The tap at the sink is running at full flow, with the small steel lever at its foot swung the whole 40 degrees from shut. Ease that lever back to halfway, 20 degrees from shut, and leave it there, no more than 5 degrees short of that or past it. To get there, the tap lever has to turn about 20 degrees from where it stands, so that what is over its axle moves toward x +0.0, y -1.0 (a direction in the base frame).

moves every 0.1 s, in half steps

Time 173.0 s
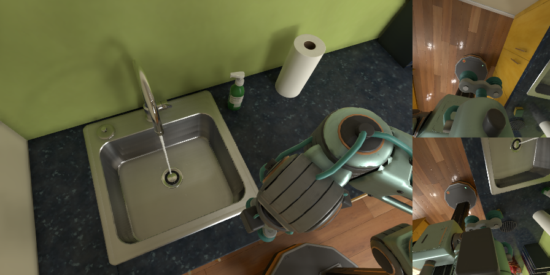C563 R531616269501600500464500593040e603569253 L541627170500600500464500593040e610589144

hold
R497504508501504506500
R493512519504512512500
R487522532507518519500
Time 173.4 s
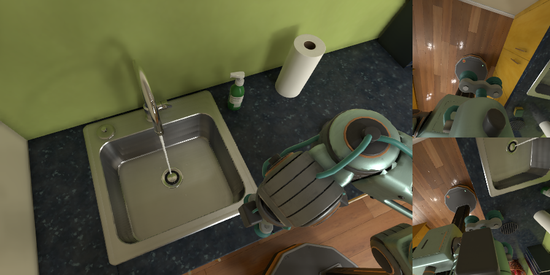C563 R530618272495600502470497595040e602570248 L541627171500600499464500593040e610589144

R482530548510522525500
R477536563511524528500
R475540569511524528500 L500500500
R476542572511524528500
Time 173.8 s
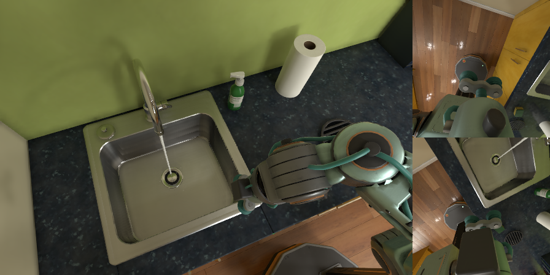C563 R525626285477597510488486598040e597574233 L541627170500600499464500593040e610589144

R477544573512524529500
R477544570512524529500
R477544570511524528500
R477544570511524528500e457522494
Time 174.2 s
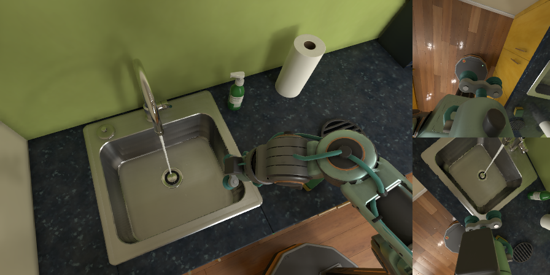C563 R520635299461589523508479597040e589578230 L541627170500600500464500593040e610589144

R476546572511526528500
R476546572511526528500
R477546570511524528500
R477544570511524528500
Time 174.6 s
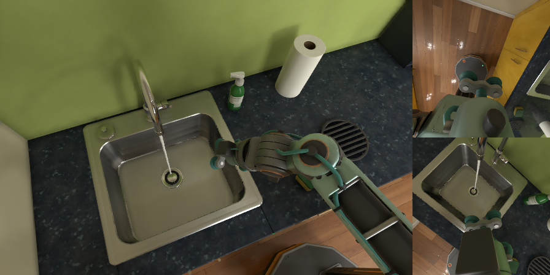C563 R515644315450578537530476592040e580583231 L541627170500600500464500593040e610589144

R475544569511526528500
R472544570510526530500
R472544570510524530500e440538524
R471542572511524528500
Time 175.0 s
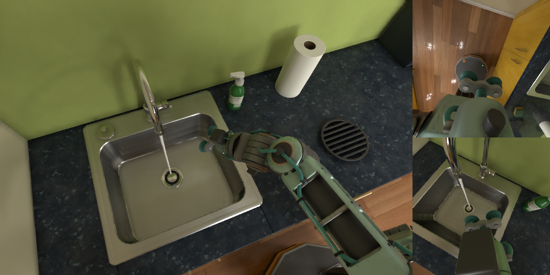C563 R510653330443564552551478583040e569589236 L541627170500600500464500593040e610589144

R471542572511524528500
R470540571510524530500
R468540570510524530500
R465538570508526529500
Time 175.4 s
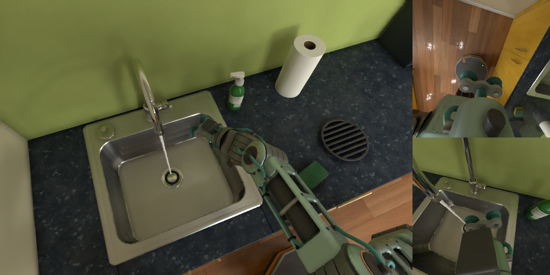C563 R503661345442548566568484572040e557599242 L541627170500600499464500593040e610589144

R464536572508526529500
R466530566510524530500
R470526555511524528500e455572519
R477518540508522524500e465562511
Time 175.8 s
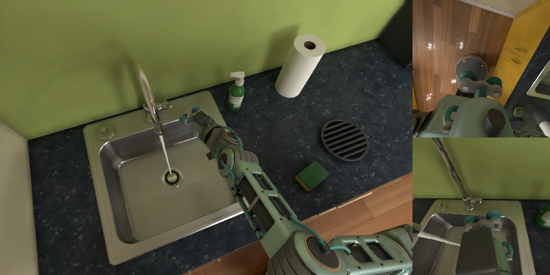C563 R496666358447533578582494557040e546613248 L541627171500600499464500593040e610589144

R484512525508518521500
R491506514505512515500
hold
hold
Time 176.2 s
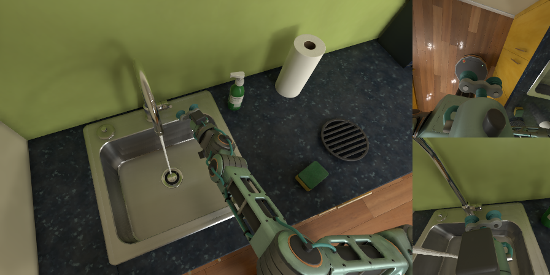C563 R495667360450526583586500552040e543619249 L541627170500600499464500593040e610589144

hold
R499500502
R494506510
R486514522
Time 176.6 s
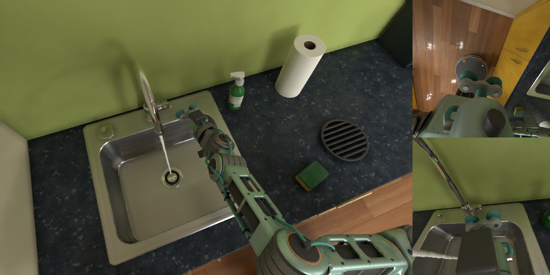C563 R494668362450526583586500552040e543620250 L541627170500600500464500593040e610589144

R479520534
R476522542
R476520542
R477518540
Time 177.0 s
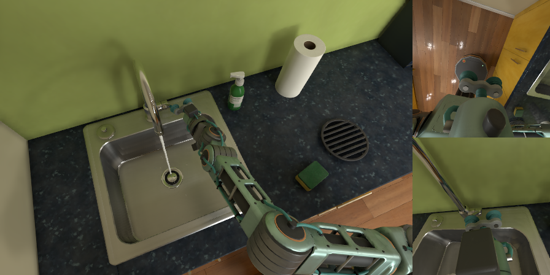C563 R489673370450526583586500551040e540625259 L541627171500600499464500593040e610589144

R479512537
R480508532
R484506530
R485502528
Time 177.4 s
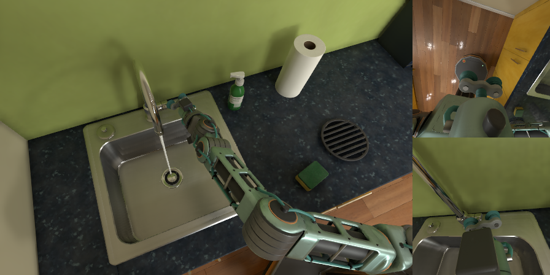C563 R485675377450526583586500551040e539629267 L541627170500600500464500593040e610589144

R487494525
R489490524
R491486522
R491488522e501508517
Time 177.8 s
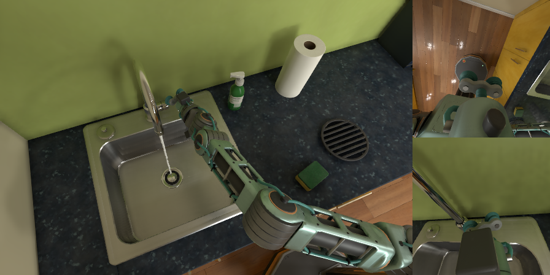C563 R483672382450526583586500552040e540630271 L541627170500600500464500593040e610589144

R492490521
R491492518
R493494515
R495496511
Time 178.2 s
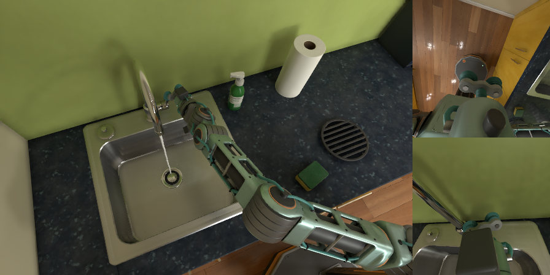C563 R481671385450526582585500552040e540631274 L541627170500600500464500593040e610589144

R496498507
hold
hold
hold
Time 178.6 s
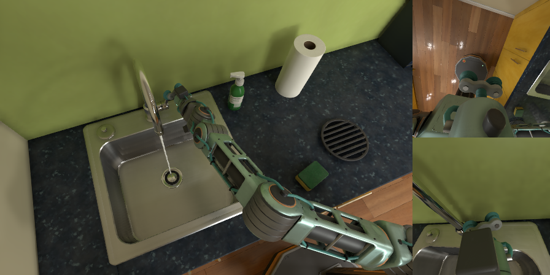C563 R481671385450526582585500552040e540631275 L541627170500600500464500593040e610589144

hold
R506496487
R518490468
R532482445
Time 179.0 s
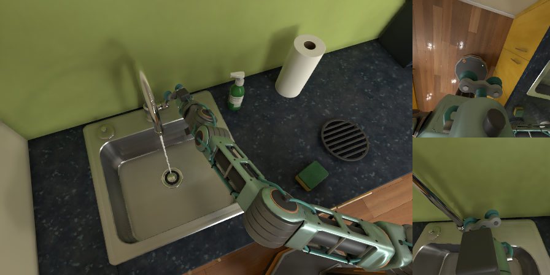C563 R484670381450526583585500552040e540629272 L541627171500600499464501593040e610589144

R547474426
R557470413e511452408
R562470414e517456406
R557474425 L500500500
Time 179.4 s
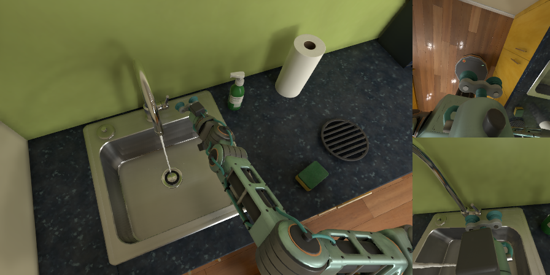C563 R495664364450526583585500552040e543619254 L541627170500600500464500593040e610589144

R548480438
R534486458
R522492473
R511496486
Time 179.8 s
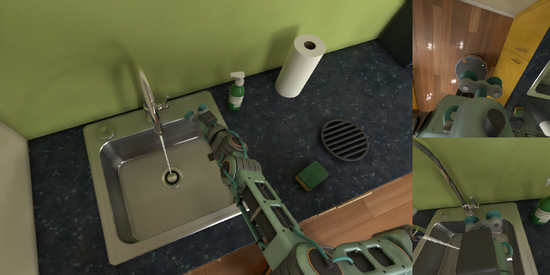C563 R502661356450526583586500552040e547613244 L541627170500600500464500593040e610589144

hold
hold
hold
R500500500
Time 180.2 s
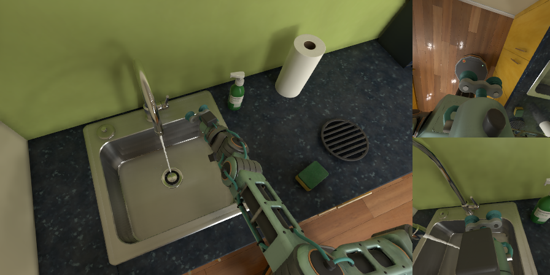C563 R502661355450526583586500552040e547613243 L541627170500600499464500593040e610589144

hold
hold
hold
hold
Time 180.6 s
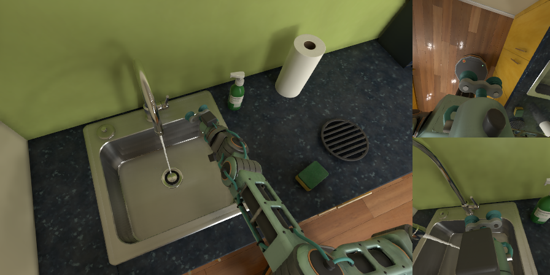C563 R502661355450526583586500552040e547613243 L541627170500600499464500593040e610589144

hold
hold
hold
hold
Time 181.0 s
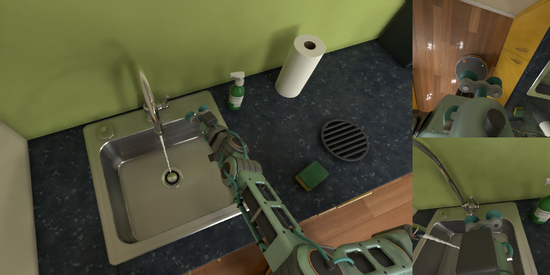C563 R502661355450526583586500552040e547613243 L541627170500600499464500593040e610589144

hold
hold
hold
hold
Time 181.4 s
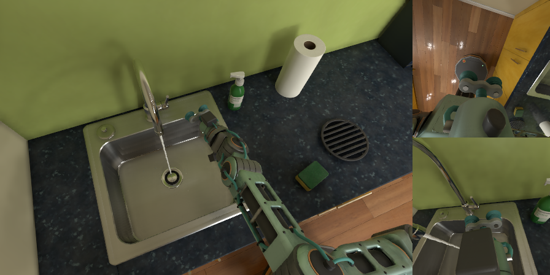C563 R502661355450526583586500552040e547613243 L541627170500600499464500593040e610589144

hold
hold
hold
hold
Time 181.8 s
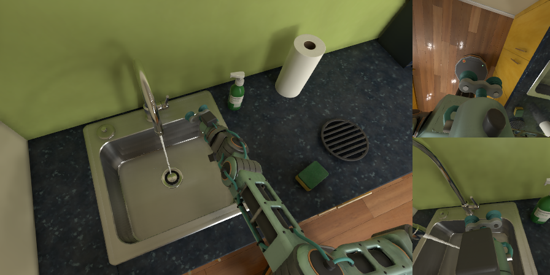C563 R502661355450526583586500552040e547613243 L541627170500600499464500593040e610589144

hold
hold
hold
hold
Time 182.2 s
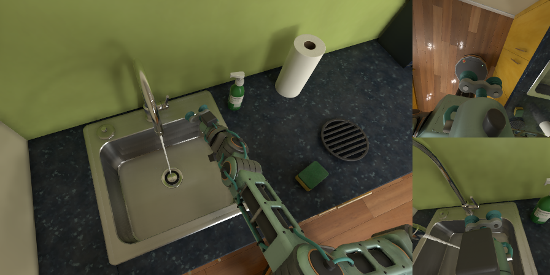C563 R502661355450526583586500552040e547613243 L541627170500600499464500593040e610589144

done
